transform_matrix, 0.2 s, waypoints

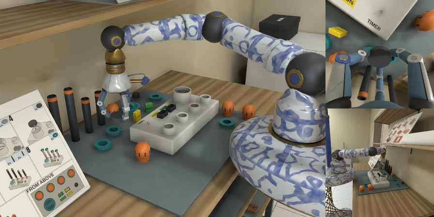R 590 139 924, 1 0 -100, -8 100 0, 51, tips 0 -33 146, 28 17 146, -29 17 146. Base. Camera -78 880 1433, 50 -74 -45, -84 -55 -2
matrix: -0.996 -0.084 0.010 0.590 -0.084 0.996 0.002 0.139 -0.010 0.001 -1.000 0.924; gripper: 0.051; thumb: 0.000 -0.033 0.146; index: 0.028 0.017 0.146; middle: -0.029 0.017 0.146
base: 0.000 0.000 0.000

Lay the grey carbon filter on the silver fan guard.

matrix: -0.996 -0.091 0.001 0.571 -0.091 0.996 0.002 0.081 -0.001 0.002 -1.000 0.926; gripper: 0.036; thumb: 0.000 -0.024 0.144; index: 0.017 0.009 0.142; middle: -0.018 0.010 0.143
